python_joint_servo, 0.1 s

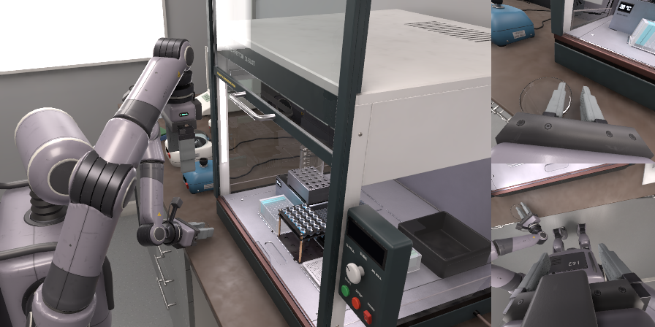R joints 159 6 -117 58 156 -115 50, 333 -75 1320, 0 0 -100, 0 -100 0, 94. L joints 117 10 -142 129 43 -95 -27, 454 199 923, 83 39 -40, 42 -91 -1, 30. Torso joints 334. Camera 137 -917 1732, 34 83 -45, 93 -38 0
right.servo_j([2.779, 0.104, -2.049, 1.012, 2.731, -2.011, 0.872])
right.gripper.move(0.094)
left.servo_j([2.044, 0.177, -2.472, 2.254, 0.750, -1.652, -0.470])
left.gripper.move(0.030)
torso.move(0.334)

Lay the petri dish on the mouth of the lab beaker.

right.servo_j([2.777, 0.103, -2.049, 1.011, 2.730, -2.010, 0.872])
left.servo_j([2.007, 0.195, -2.463, 2.242, 0.720, -1.671, -0.484])
